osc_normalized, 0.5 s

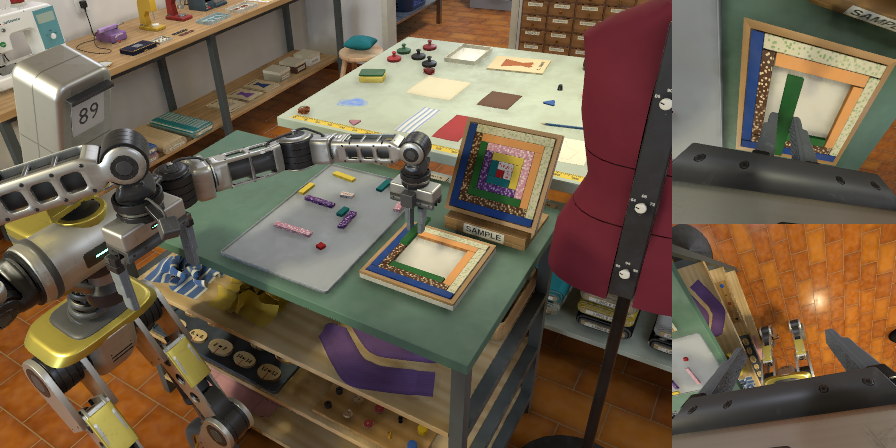R 394 -86 369, 0 0 -100, 0 -100 0, 110. L 473 559 99, 0 0 -100, 100 1 0, 18. Base. Camera 1053 -487 927, -51 65 -56, 82 57 -8

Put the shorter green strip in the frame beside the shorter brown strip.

[0.000, 0.000, 0.000, 0.000, 0.000, 0.000, -1.00, -0.101, -0.002, -0.263, 0.081, 0.186, 0.012, 0.99, 0.002, 0.000, 0.000]
